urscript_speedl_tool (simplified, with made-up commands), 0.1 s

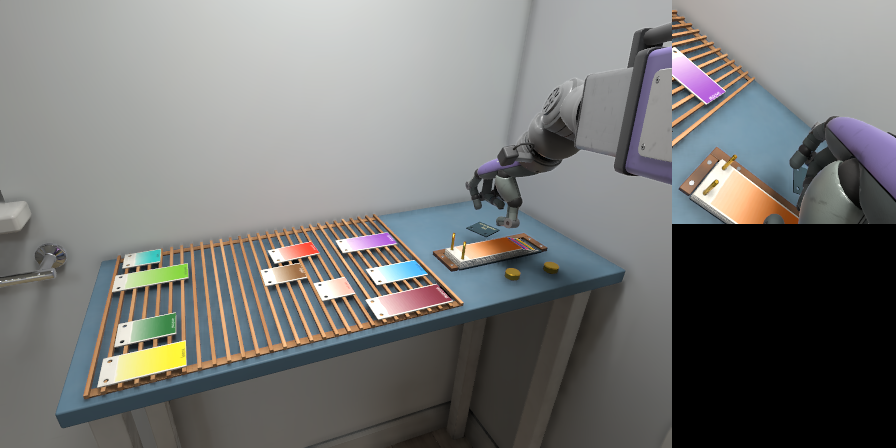R 258 315 637, 0 100 0, -33 0 95, 25, tips 16 17 107, 16 79 105, 6 36 86, -9 31 78, -18 32 70. Base. Camera 396, 0 45 89, 100 1 0

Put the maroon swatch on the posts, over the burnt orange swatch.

speedl(in_tool([0.000, 0.000, 0.000, 0.00, 0.00, 0.00]), a=5)
rq_move(185)
set_thumb([0.000, 0.000, 0.000])
set_index([0.000, 0.000, 0.000])
set_middle([0.000, 0.000, 0.000])
set_ring([0.000, 0.000, 0.000])
set_little([0.000, 0.000, 0.000])
set_base([0.000, 0.000, 0.00])
